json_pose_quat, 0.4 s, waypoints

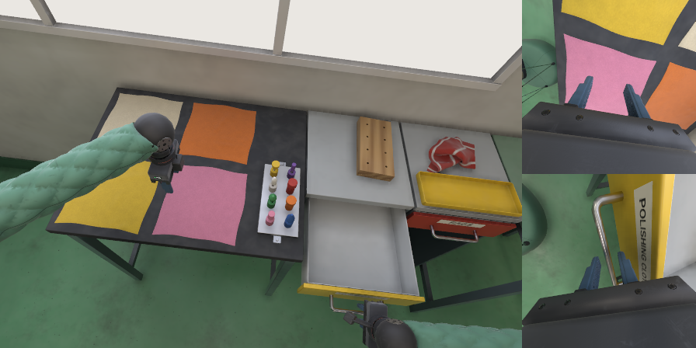R 475 -206 767, 35 0 -94, 94 -1 35, 32. L 750 391 977, -1 0 -100, 100 -1 -1, 56. Base. Camera 362 160 1709, 51 -2 -86, 8 -99 7
{"right": {"position": [0.475, -0.206, 0.767], "rotation": [0.124, 0.698, 0.694, 0.124], "gripper": 0.032}, "left": {"position": [0.750, 0.391, 0.977], "rotation": [0.002, -0.710, -0.704, 0.001], "gripper": 0.056}, "base": [0.000, 0.000, 0.000]}

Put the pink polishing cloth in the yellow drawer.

{"right": {"position": [0.492, -0.190, 0.856], "rotation": [0.027, 0.709, 0.705, 0.026], "gripper": 0.056}, "left": {"position": [0.749, 0.392, 0.968]}}
